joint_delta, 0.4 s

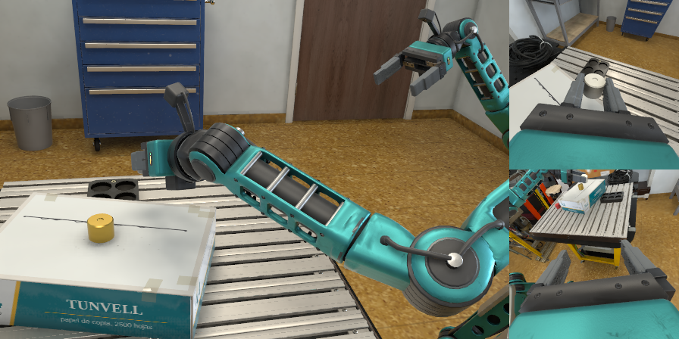R joints 21 27 2 124 -100 86 -24, 428 -131 221, 36 83 -44, 91 -42 -4, 94. L joints 36 51 -16 77 -100 45 -39, 644 408 168, 85 -32 -42, -41 -90 -16, 37. Torso joints 173. Camera 130 960 527, 45 -77 -44, -85 -53 6

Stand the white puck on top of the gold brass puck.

R501500500500500500501500 L443468620423647429367490
